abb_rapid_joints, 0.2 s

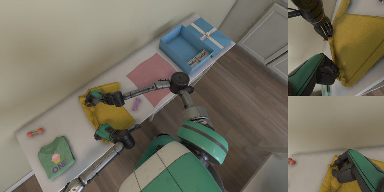R joints 86 49 -71 109 35 -49 113, 663 -56 42, 31 71 -63, 92 -40 0, 2, tips 15 40 123, 20 58 126, 4 58 125, -12 53 122, -28 54 109. L joints 127 16 -104 121 60 -101 75, 476 26 31, 16 54 -82, -96 27 0, 0, tips 17 -49 121, 17 -60 127, 4 -52 123, -12 -49 122, -28 -51 109. Torso joints 106. Base. Camera 286 -67 759, 19 -28 -94, -82 -57 1
T_ROB_R: MoveAbsJ [85.9,48.7,-71.4,109.1,35.3,-48.8,112.8], vmax, fine, tool0;
T_ROB_R: g_MoveTo 2.4;
T_ROB_R: Set_thumb [15.4,40.5,122.9];
T_ROB_R: Set_index [20.3,58.2,125.7];
T_ROB_R: Set_middle [3.9,57.6,124.8];
T_ROB_R: Set_ring [-12.4,52.5,122.0];
T_ROB_R: Set_little [-28.0,54.2,109.3];
T_ROB_L: MoveAbsJ [127.2,16.5,-104.3,120.7,60.2,-101.3,75.0], vmax, fine, tool0;
T_ROB_L: g_MoveTo 0.0;
T_ROB_L: Set_thumb [17.2,-49.1,120.9];
T_ROB_L: Set_index [17.4,-60.1,126.9];
T_ROB_L: Set_middle [4.0,-51.9,123.5];
T_ROB_L: Set_ring [-12.1,-49.1,121.7];
T_ROB_L: Set_little [-27.6,-50.9,109.4];
Set_torso [106.0];
Set_base [0.0,0.0,0.0];

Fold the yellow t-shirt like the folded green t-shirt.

T_ROB_R: MoveAbsJ [85.6,48.1,-71.4,108.9,33.9,-49.1,113.8], vmax, fine, tool0;
T_ROB_R: g_MoveTo 0.0;
T_ROB_R: Set_thumb [16.5,52.7,118.6];
T_ROB_R: Set_index [20.4,49.3,122.2];
T_ROB_R: Set_middle [4.2,53.5,123.0];
T_ROB_R: Set_ring [-12.4,53.3,122.0];
T_ROB_R: Set_little [-27.9,54.1,109.3];
T_ROB_L: MoveAbsJ [128.5,16.3,-105.2,120.9,61.1,-100.4,75.7], vmax, fine, tool0;
T_ROB_L: Set_thumb [19.6,-70.8,108.7];
T_ROB_L: Set_index [19.6,-36.4,117.6];
T_ROB_L: Set_middle [4.2,-46.6,120.9];
T_ROB_L: Set_ring [-12.1,-49.0,121.7];
T_ROB_L: Set_little [-27.6,-50.8,109.4];
